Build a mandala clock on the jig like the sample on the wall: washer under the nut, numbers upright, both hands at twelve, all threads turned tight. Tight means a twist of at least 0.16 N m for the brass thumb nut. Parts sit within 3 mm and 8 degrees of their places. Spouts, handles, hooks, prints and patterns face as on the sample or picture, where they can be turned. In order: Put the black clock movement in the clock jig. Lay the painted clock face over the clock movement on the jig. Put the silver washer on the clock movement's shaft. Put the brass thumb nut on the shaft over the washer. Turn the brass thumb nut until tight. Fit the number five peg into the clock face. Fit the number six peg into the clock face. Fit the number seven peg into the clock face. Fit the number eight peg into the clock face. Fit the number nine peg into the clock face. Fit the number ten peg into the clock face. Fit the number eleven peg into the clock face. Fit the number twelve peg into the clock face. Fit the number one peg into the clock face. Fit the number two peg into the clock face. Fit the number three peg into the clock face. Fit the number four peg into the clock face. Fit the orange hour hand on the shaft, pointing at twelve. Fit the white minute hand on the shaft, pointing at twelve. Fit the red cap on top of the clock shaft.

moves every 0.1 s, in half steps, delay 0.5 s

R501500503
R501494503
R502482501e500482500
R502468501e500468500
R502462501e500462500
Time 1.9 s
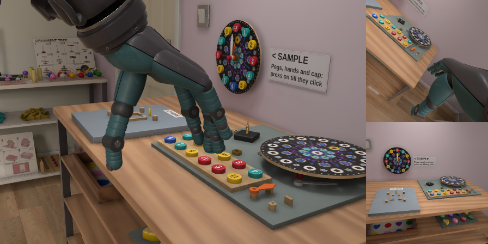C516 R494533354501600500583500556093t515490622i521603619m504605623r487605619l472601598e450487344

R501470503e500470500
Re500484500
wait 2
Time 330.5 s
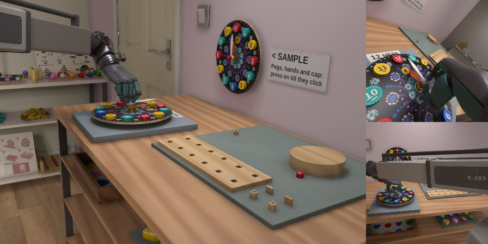C516 R458568551514599494572485432000t518536603i518561604m507532569r492529565l483531557e422520547

R503508499
hold
R503510499
hold
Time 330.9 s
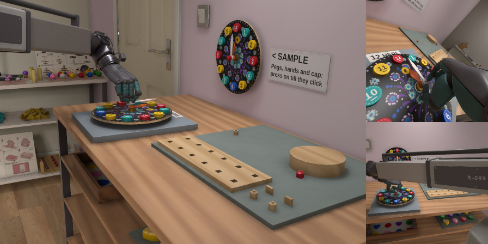C516 R458568551514599493572485432000t518535604i519561604m507532569r492529565l483531557e422520547

hold
hold
hold
hold
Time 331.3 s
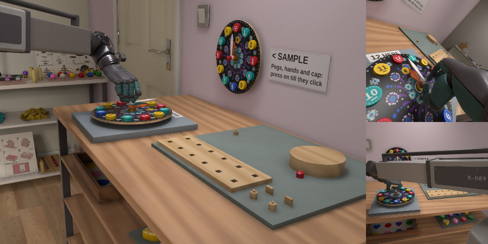C516 R458568551514599494572485432000t518535603i519561604m507532569r492529565l483531557e422520547

R503508497
hold
hold
R503500497500496500500
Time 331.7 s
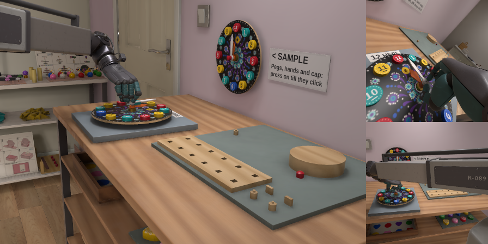C516 R458568552514599494572485432000t518536603i518561604m507532569r492529565l483531557e422520547

R503500497500492500500t501507496i501494497
R503500497500492500500t500502499i500498499r500500499l500500501
Rt500499500i500501500r499500500l499500500
Rr499500500l501500500
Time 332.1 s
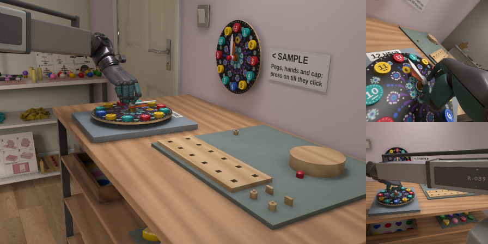C516 R458569552514599493572485432000t518535604i519560604m507532569r492529565l483531557e422521547

Rt500499500r500500499l501500500
Rt500499500i500502501r501500500l501500500
Rt500496501i499504501
Rt500495500
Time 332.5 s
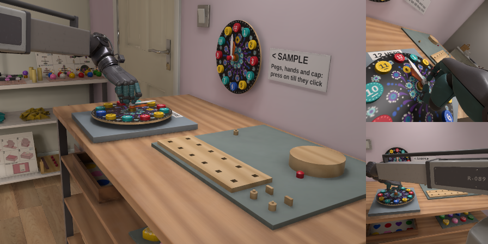C516 R458569551514599494575485435000t518535604i519560604m507532569r492529565l483531557e421520545

Rt500497499m500500503r500500502l500500502
Rt500499499m500502509r499500503l499500505
Rm500503513r499502506l499500510
Rm500503512r499502506l500500506
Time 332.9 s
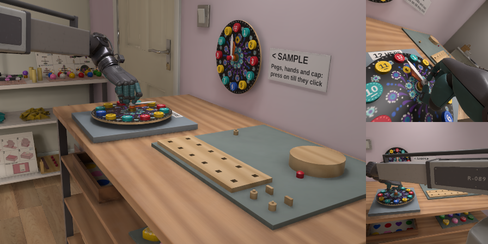C516 R459569551514599494575485435000t518533604i519562605m507532569r492528565l483531556e421521545

Rr500501505l500501508
Rm499501504r500501503l500501506
Rm499501503r500501503l500501506
R503500499501500503500r500501503l500501502
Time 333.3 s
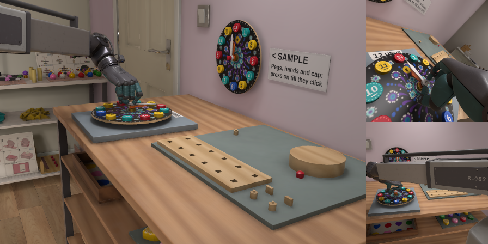C516 R459569551514599494575485435004t518530604i518565605m507533575r492528568l483531559e421521545

R506492500506500516500m500501502l500501502
R510486502512500529500t500502500i501498499
R508488501510500524500t500505500i501495499
hold
